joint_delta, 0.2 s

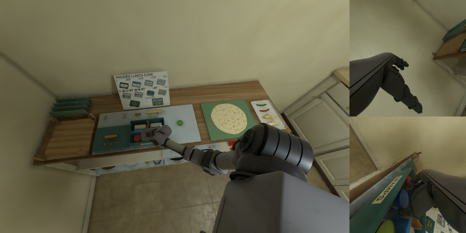R joints 3 3 80 24 -35 -65, 531 -277 78, 39 -28 -88, 71 69 10, 31, tips 14 13 124, 23 73 126, 5 45 63, -12 42 56, -28 40 51. L joints -32 7 139 153 41 -159, 386 238 296, 52 30 -80, -83 -7 -56, 96, tips 15 12 123, 26 -105 124, 5 -106 125, -16 -106 122, -40 -102 103. Torso joints 795. Base. Camera 191 -60 952, 23 -45 -86, -89 -46 0

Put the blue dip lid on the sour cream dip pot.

R506499493501501498485t502513499i499489498m500500500r500500501l500500500 B500500500
